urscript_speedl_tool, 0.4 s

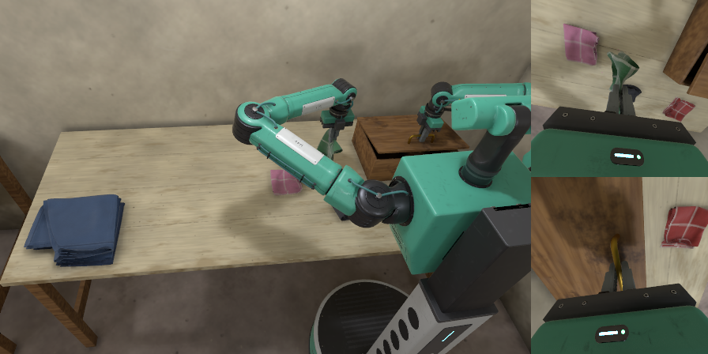R 671 963 1120, 0 100 0, 11 0 -99, 10. L 285 906 1034, 0 100 0, 99 0 16, 4. Base. Camera 1169, 3 74 67, 100 -3 0

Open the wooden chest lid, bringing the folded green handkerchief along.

speedl(in_tool([0.000, -0.012, -0.031, 0.00, 0.00, 0.00]), a=5) # right
rq_move(239) # right
speedl(in_tool([0.000, 0.000, 0.000, 0.00, 0.00, 0.00]), a=5) # left
rq_move(249) # left
set_base([0.000, 0.000, 0.000])
